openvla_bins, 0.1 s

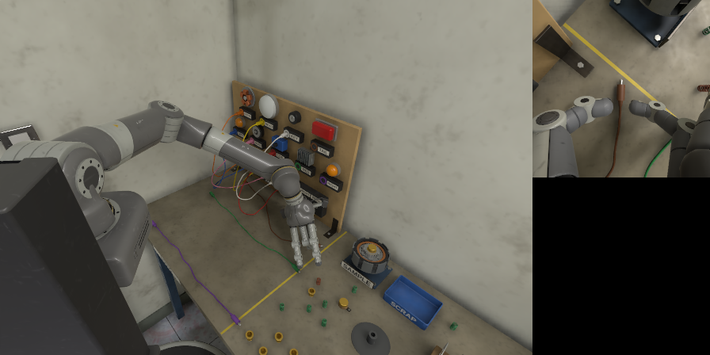R 165 223 1023, 39 84 38, -20 48 -85, 21, tips 0 -24 158, 30 124 158, 0 21 160, -30 124 157. Base. Camera 798, 0 -82 -58

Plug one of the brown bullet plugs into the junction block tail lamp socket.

127 128 128 128 128 128 36 128 128 128 128 128 128 128 128 128 128 128 128 128 128 128
